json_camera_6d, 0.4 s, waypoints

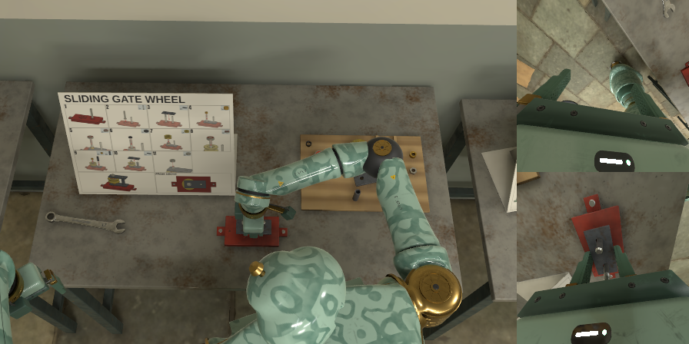R -11 136 1421, 0 45 90, -2 89 -45, 39. L -438 255 1081, 0 44 90, 84 -48 24, 110. Base. Camera 2222, 0 -44 -90
{"right": {"position": [-0.011, 0.136, 1.421], "rotation": [1.000, 0.020, -0.005, -0.020, 0.895, -0.446], "gripper": 0.039}, "left": {"position": [-0.438, 0.255, 1.081], "rotation": [-0.536, -0.756, 0.377, 0.845, -0.481, 0.236], "gripper": 0.110}, "base": [0.000, 0.000, 0.000]}

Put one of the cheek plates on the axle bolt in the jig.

{"right": {"position": [-0.011, 0.140, 1.430], "rotation": [1.000, 0.020, -0.006, -0.020, 0.895, -0.446], "gripper": 0.029}, "left": {"position": [-0.438, 0.255, 1.081], "rotation": [-0.536, -0.756, 0.376, 0.845, -0.481, 0.236], "gripper": 0.110}, "base": [0.000, 0.000, 0.001]}
